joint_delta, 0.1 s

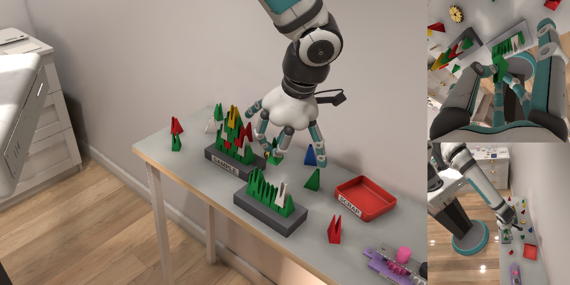R joints -2 44 96 19 47 130, 598 82 203, -10 23 -97, -79 -61 -7, 13, tips 0 -15 147, 94 -30 143, 9 12 147, -8 11 147, -94 -31 143. Torso joints 856. Base. Camera 352 -503 652, 16 80 -58, 98 -20 -2

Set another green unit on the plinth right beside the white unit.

R508528487506488526487t500506497i500500500m500496499r502495498l500500500 B500500500
